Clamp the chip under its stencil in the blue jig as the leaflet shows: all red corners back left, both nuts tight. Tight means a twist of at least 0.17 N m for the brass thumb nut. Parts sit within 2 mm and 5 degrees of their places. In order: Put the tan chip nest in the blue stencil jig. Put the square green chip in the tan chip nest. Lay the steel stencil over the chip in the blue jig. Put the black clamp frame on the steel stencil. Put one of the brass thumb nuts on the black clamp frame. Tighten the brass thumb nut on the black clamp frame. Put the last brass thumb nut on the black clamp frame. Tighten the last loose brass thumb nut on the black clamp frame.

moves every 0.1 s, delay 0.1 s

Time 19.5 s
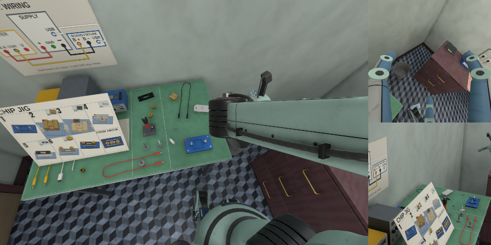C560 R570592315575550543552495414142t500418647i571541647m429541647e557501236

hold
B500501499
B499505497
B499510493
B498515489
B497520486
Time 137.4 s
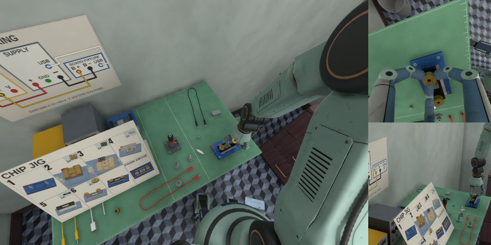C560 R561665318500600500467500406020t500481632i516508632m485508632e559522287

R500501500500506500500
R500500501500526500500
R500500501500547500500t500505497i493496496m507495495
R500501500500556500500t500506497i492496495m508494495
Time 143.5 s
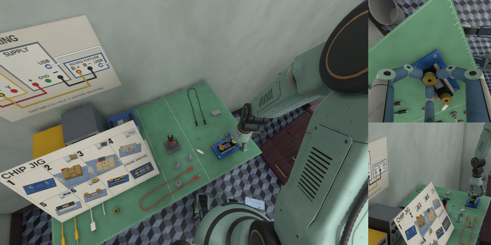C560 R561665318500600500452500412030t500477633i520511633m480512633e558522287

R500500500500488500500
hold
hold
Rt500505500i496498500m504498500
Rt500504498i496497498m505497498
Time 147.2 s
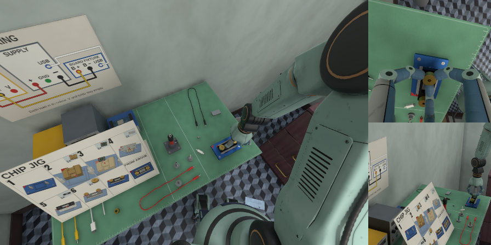C560 R561665318500600500516500401021t500481632i516509632m484509632e559522287

Ri498500499
R499500500500499500500i499500500m500499500
R499500500500494500500t500499500i501501500m499500500
R500500500500474500500t500497500i503502500m497502500
R500500500500453500500t500496500m497502500
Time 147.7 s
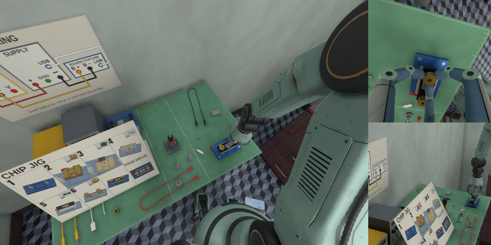C560 R561665318500600500524500403023t500480632i517510632m483509632e559522287

R501500500500443500500
R501500500500442500500m498501500
R500500500500442500500i501500500
R500500500500441500500
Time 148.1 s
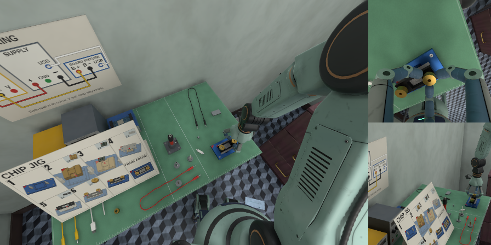C560 R561665318500600500589500454029t500477632i519511632m481511632e559522288

R500500500500441500500
R500500501500442501500i501501500
R500500501500442501500
R500500500500442500500
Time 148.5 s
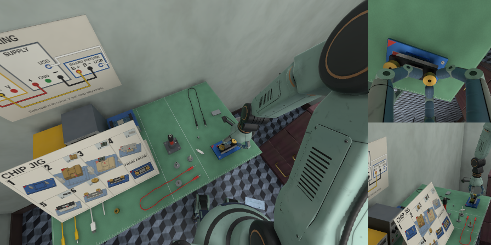C560 R561665318500600499591500541030t500476632i520511632m480511632e559522288

R500500500500442500500
R500500501500442501500
R500500501500442501500
R500500500501441500500
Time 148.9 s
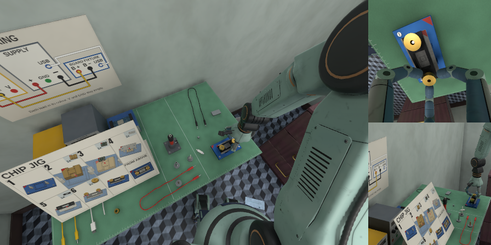C560 R561665318500600499526501597031t500476632i521512632m480511632e559522288

R499500500501441500500
R499500500500442500500
R500500500500442500500
R500500500500442500500
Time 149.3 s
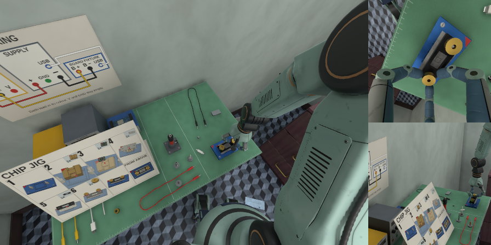C560 R561665318500600500441500581031t500476632i521512632m480511632e559522288

R500500499500441500500
R499500499500441500500
R500500500500442500500
R500500500500441500500
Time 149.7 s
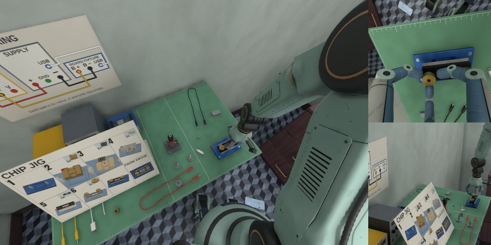C560 R561665318500600500400500505031t500476632i521512632m480511632e558522288

R500500499500441500500
R500500499500442500500
R500500500501442500500
R500500500501446500500
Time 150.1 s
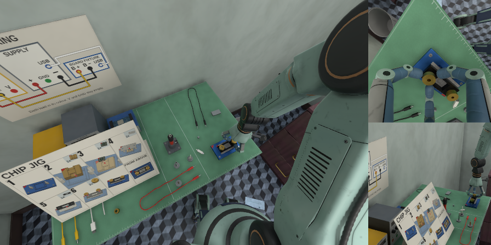C560 R561665318500600500434500425031t500476632i521512632m480511632e558522288

R501500500500467500500
R501500500500488500500
R500500500
hold
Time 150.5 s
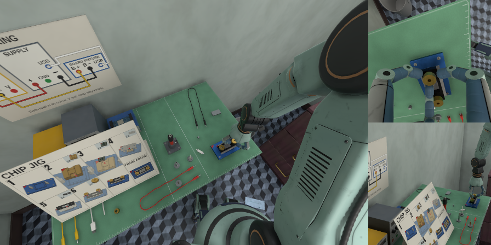C560 R561665318500600500469500405031t500476632i521512632m480511632e558522287

Rt500505500i496498500m504498500
hold
Ri496498500
R500500499500501500500t500501499i497498499m503499499
R500500499500506500500t500504497i495497496m505497496
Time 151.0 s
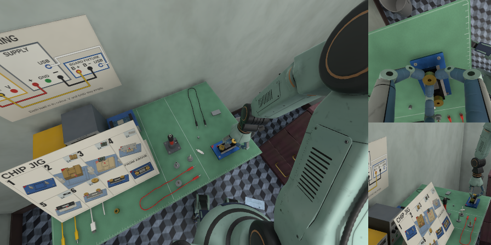C560 R561665318500600500469500405023t500480633i517510632m483509632e558522287

R500500500499526500500
R499500500499548500500t500505497i495497497m505497497
R499499500500557500500t500504499i497498499m503498499
R500499500500558500500i496498499m503498499
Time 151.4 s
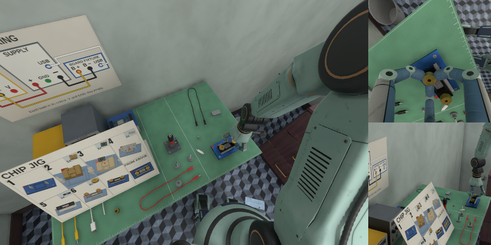C560 R561665318500600499435500424020t500481632i516509631m485509631e558522288

R500499499500558500500t500504498i495498498
R499499499500559500500i496499498
R499500500500558500500t500503498i498499498m502498498
R500500500499557500500t500502499i499500499m502499499
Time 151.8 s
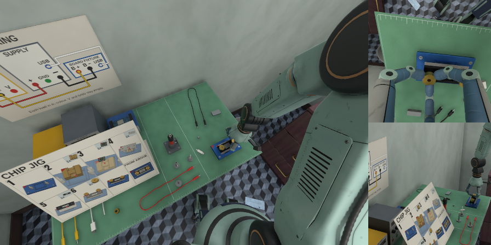C560 R561665318500600500400500503020t500481632i515509632m485509632e558522287

R500499500499559500500m501499499
R499499500500559499500
R499499500500558499500i499499500
R500500500500558500500
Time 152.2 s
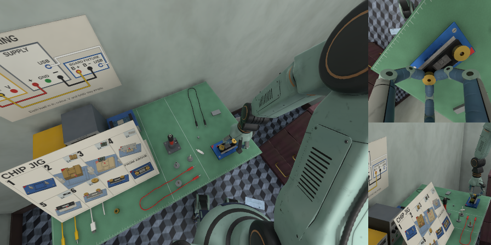C560 R561665318500600499431500572021t500481632i516509632m484509632e558522287

R500500500500559500500
R500499500500558500500
R500499500500558500500
R500500499500559500500
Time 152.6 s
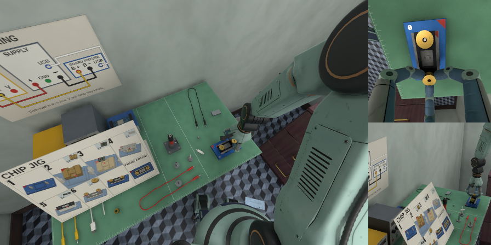C560 R561665318500600500523500597021t500481632i516509632m484509632e558522287

R500500499500559500500
R500499499500559500500t500501499i499500499
R500499500500558500500
R500500500500557499500
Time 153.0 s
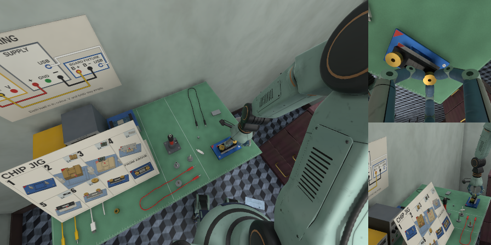C560 R561665318500600500591500542022t500481632i517509632m484510632e559522287

R500500499500557499500m502497499
R499499499500558500500t500502499i498500499
R499499500500558500500i497499498m502497498
R500500500500559500500
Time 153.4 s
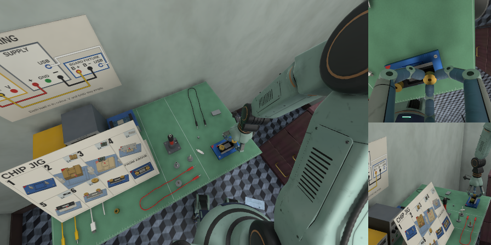C560 R561665318500600500595500468022t500481632i517510632m484509632e559522287

R500500499500559500500
R500499499500555500500i497500499m502498499
R499499500500534500500
hold
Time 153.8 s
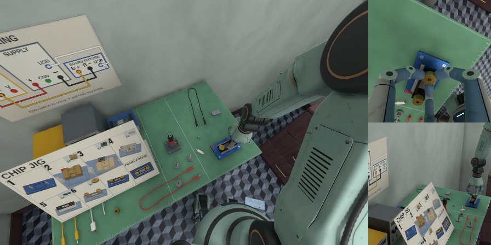C560 R561665318500600500526500403021t500481632i517509632m484508632e559522287

Rm501498499
hold
Rt500501499i498500499m501499499
Rt500501500i499500500
R500500499500494500500t500499500i501501500m499501500
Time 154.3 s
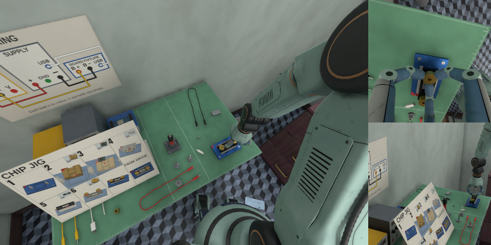C560 R561665318500600500516500401022t500481632i517510632m484508632e558522287

R500500500500474500500t500497500i503502500m497502500
R500500500500453500500t500496500m497502500
R500500500500444500500i502501500
R501500500500442500500m498501500
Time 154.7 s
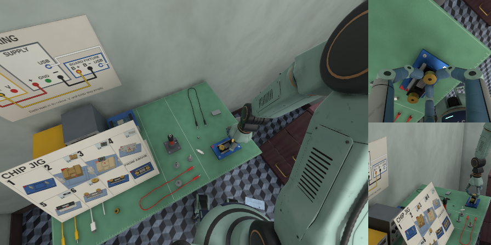C560 R561665318500600500561500420028t500477633i519511632m482510632e559522287

R501500500500441500500m498501500
R500500500500441500500
R500500501500442500500m499501501
R500500501500442501500
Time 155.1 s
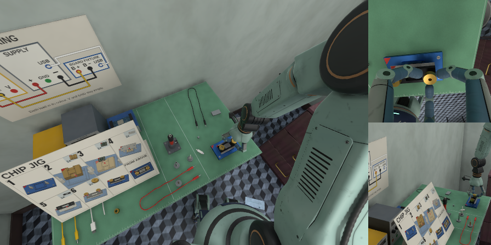C560 R561665318500600500600500498030t500476633i520512632m480511632e558522287

R500500500500442501500
R500500500500442500500
R500500501500441500500
R500500501500442500500
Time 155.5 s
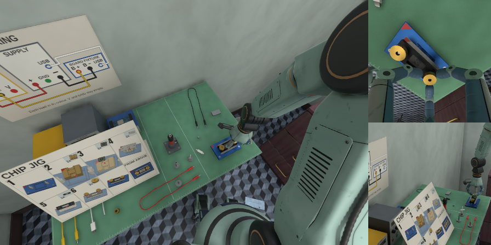C560 R561665318500600500565500576031t500476633i520512632m479512633e558522287

R500500500500442500500
R499500500500441501500
R499500500500441501500
R500500500500442500500
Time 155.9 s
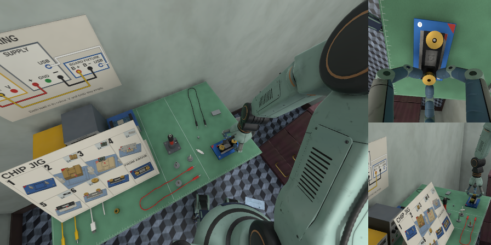C560 R561665318500600500481500598031t500476633i520512632m479512633e558522287

R500500500500442500500
R500500500500442500500
R500500500500442500500
R499500499500441500500
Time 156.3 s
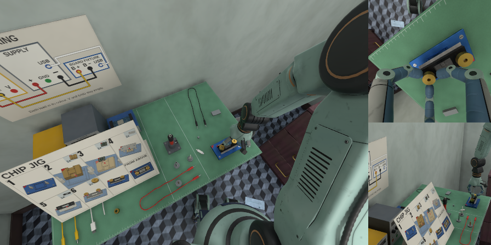C560 R561665318500600499412500547031t500476633i520512632m479512633e558522287

R500500499501441500500
R500500500501442500500
R500500500500442500500
R500500500500441500500
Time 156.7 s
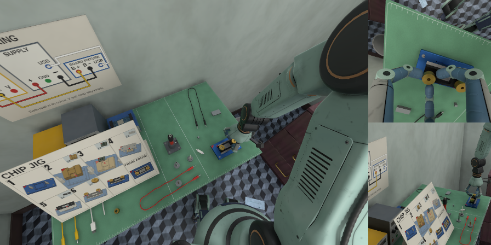C560 R561665318500600500408500461031t500476633i520512632m479512633e558522287

R500500499500441500500
R501500499500445500500
R501500500500466500500
R500500500500489500500
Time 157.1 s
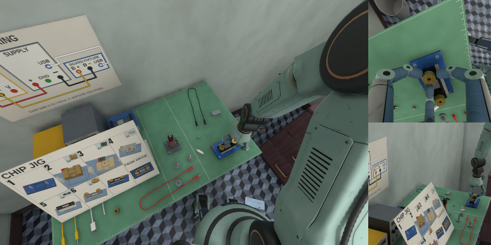C560 R561665318500600500466500406031t500476633i520512632m479512633e558522287

hold
hold
Rt500505500i496498500m504498500
Rt500504498i496497498m505497497
R501500501500501500500t500504500i497498500m504498500
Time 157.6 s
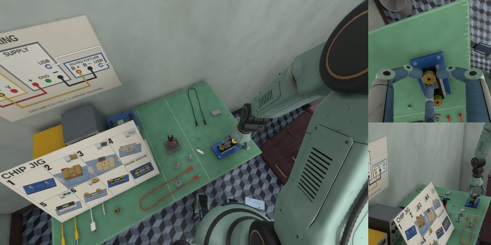C560 R561665318500600500470500405029t500477633i519511632m480511633e558522287

R501500500500506500500t500503498i496497497m505497497
R500499500500526500500t500504497i494496496m506497496
R499500500500547500500t500503498i496498497m504498497
R500500500500557500500t500504498i494498497m505497497
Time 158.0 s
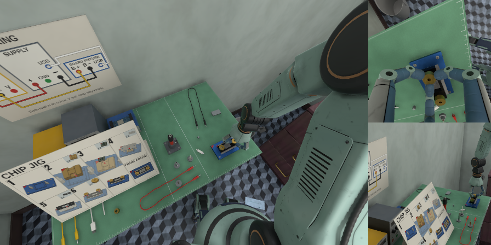C560 R561665318500600500454500411021t500481632i516509631m485509631e558522287

R500499500500558500500m504497498
R500499500500558500500t500504498i494497497
R500499500500558500500m505497497
R500499500499559500500i496497498m504497498
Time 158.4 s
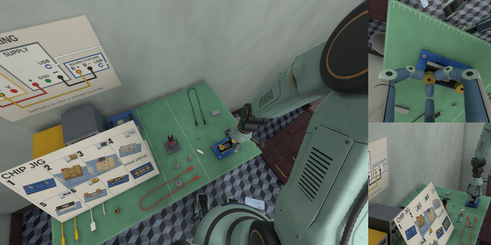C560 R561665318500600500402500478020t500481632i515509631m485509631e558522287

R500499500499559500500t500503499i496498498m504498498
R500500500500559500500i497498499
R500500500500558500500t500502499i497499499m503498499
R500499500500559500500i498499499m502498499
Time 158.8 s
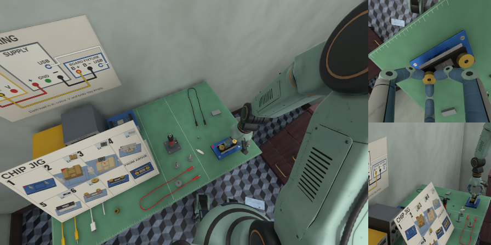C560 R561665318500600500422500563020t500481632i516509632m485509632e558522287

R500500500500559500500
R500500500500558500500t500501499i498499499m501499499
R500500500500559500500
R500500500500559500500i499499499
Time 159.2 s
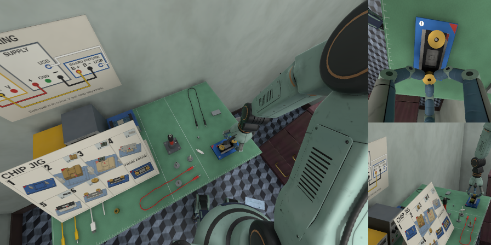C560 R561665318500600500500500600021t500481632i516509632m484509632e559522287

R500500500500559500500
R500500500500559500500i498499499
R500500499500558500500m502498498
R500499499499559500500t500502499
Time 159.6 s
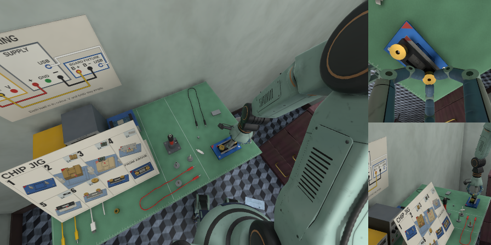C560 R561665318500600500570500571021t500481632i516509632m484509632e559522287

R500499500499559500500i497499498
R499500500500558500500
R499500500500558499500
R500499499500558499500m503497498
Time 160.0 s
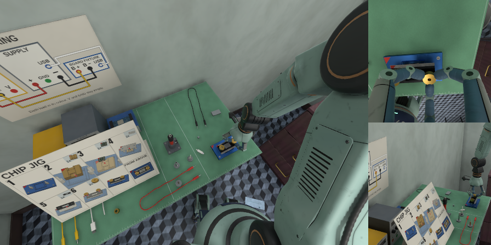C560 R561665318500600500598500478021t500481632i516509632m484509632e559522287

R500499499500558500500
R499500500500558500500
R499500500500554500500
R500499500500534500500m502498499
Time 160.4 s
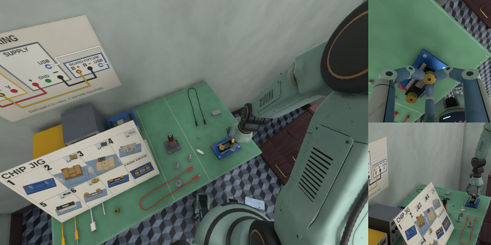C560 R561665318500600500545500411021t500481632i516509632m485509631e559522287

R500499500500512500500
hold
hold
R500500500500499500500i497499499
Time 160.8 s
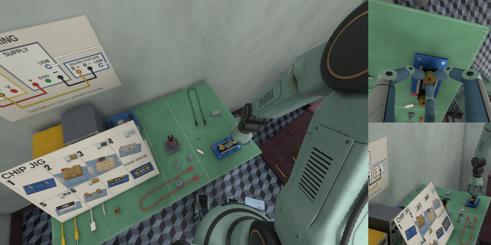C560 R561665318500600500516500401021t500481632i516509632m484509632e559522287

R500500500500494500500t500501500i499500500m501499500
R500499500500474500500t500499500i501501500m499501500
R500499500500454500500t500497500i503501500m497502500
R500500500500445500500t500496500i503501500
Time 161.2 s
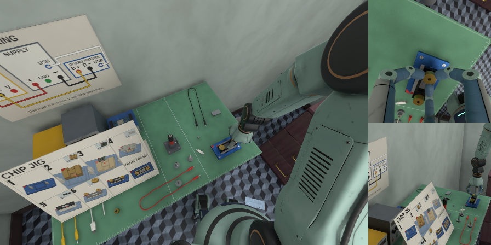C560 R561665318500600500542500409023t500480632i517510632m483509632e559522287

R500500500500442500500
R500500500500442500500t500499500m498501500
R501500500500442500500i501501500
R501500501500443500500
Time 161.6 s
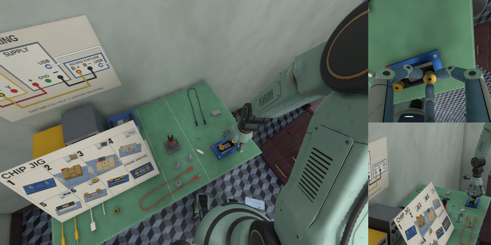C560 R561665318500600500597500474029t500477632i519511632m481511632e559522287

R500500501500442501500
R500500500500442501500
R500500500500443500500
R500500501500443500500
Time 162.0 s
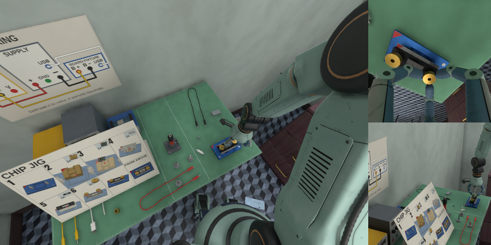C560 R561665318500600500581500558030t500477632i520512632m480511632e559522287

R499500501500442500500
R500500500500442501500
R500500500500443501500
R500500500500442500500
